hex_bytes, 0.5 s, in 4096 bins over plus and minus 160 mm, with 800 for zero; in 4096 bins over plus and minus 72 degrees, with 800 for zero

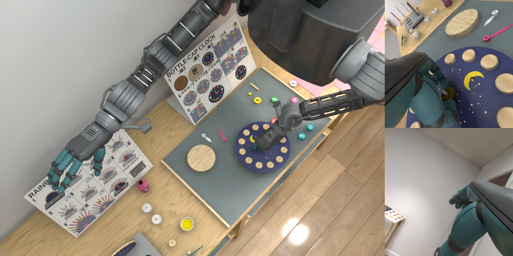R -329 790 233, -40 67 -62, -44 -74 -52, 96, tips 15 -12 123, 21 106 124, 4 106 125, -13 107 122. L 188 1391 534, 3 100 -1, 83 -2 56, 10, tips 18 -29 107, 19 -63 108, 7 -45 63, -10 -42 56. Base. Camera 1439, -7 91 41, 100 8 0

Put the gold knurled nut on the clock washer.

8008008008008008000008008008008008008008008008008008008007FF7FB842800800800FFF800800800800800800800800800800800800800800800
